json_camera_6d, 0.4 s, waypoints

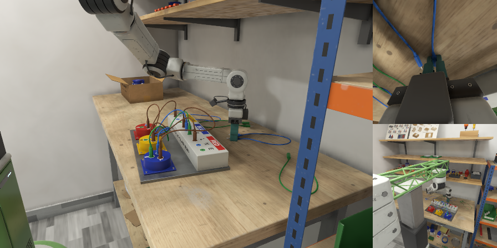R 185 51 975, 0 94 33, -19 33 -93, 11. Base. Camera 387, -1 -94 -33
{"arm": {"position": [0.185, 0.051, 0.975], "rotation": [0.981, 0.066, -0.182, -0.193, 0.326, -0.926], "gripper": 0.011}, "base": [0.000, 0.000, 0.000]}

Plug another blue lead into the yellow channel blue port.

{"arm": {"position": [0.187, 0.048, 0.969], "rotation": [0.987, 0.055, -0.150, -0.159, 0.327, -0.932], "gripper": 0.000}, "base": [0.000, 0.000, 0.000]}
